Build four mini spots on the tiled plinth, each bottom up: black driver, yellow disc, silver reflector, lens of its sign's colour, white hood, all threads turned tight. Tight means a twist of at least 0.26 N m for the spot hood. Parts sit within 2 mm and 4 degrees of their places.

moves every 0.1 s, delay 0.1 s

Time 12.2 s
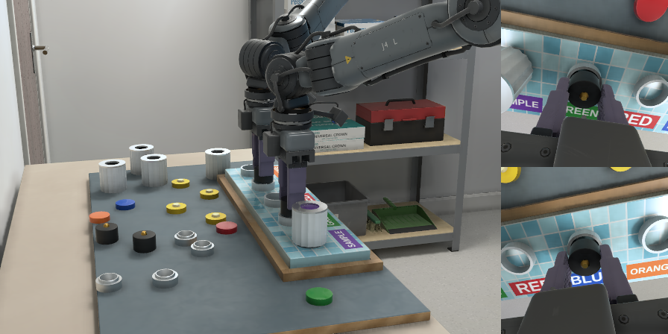C517 R506601573500600500477500597036e556507636 L517601527500600500477500597036e575514465

R500508500 L500508500
R500504500 L500504500
R500501500
hold
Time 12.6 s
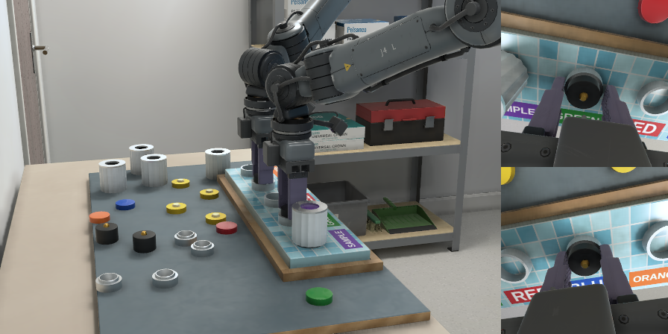C517 R506604573500600500477500597043e556507635 L517604527500600500477500597053e575515466

hold
hold
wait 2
R498488501 L500489500500507500500
R493477504 L497480502500515500500
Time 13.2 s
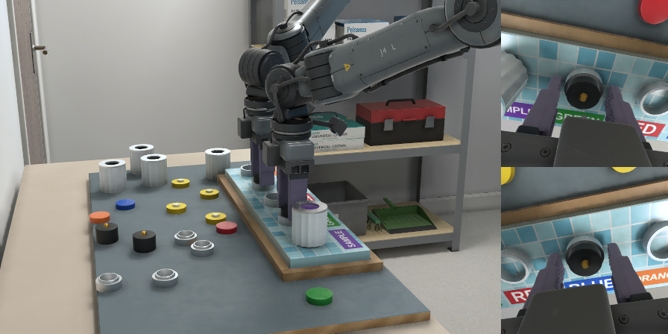C517 R506604573500600500477500597053e556508635 L517604527500600500478500598053e575515466

R478480513 L484484509500518500500
R463490523 L472493517500517500500
R456500528 L464501522500517500500
R456508528 L464507522500517500500
